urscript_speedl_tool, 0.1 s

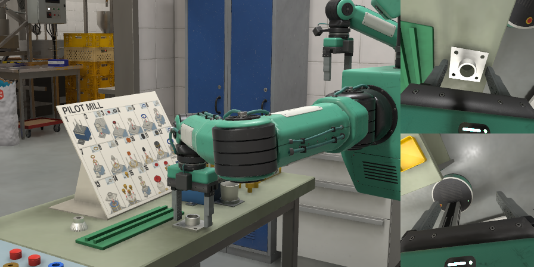R 440 136 1860, 0 100 0, 69 0 72, 110. L -17 420 1280, 0 100 0, 83 0 -56, 74. Camera 440, 0 17 99, 100 0 0

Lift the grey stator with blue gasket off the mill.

speedl(in_tool([0.000, 0.000, 0.000, 0.00, 0.00, 0.00]), a=5) # right
rq_move(0) # right
speedl(in_tool([-0.005, -0.008, -0.074, 0.00, 0.00, 0.00]), a=5) # left
rq_move(83) # left
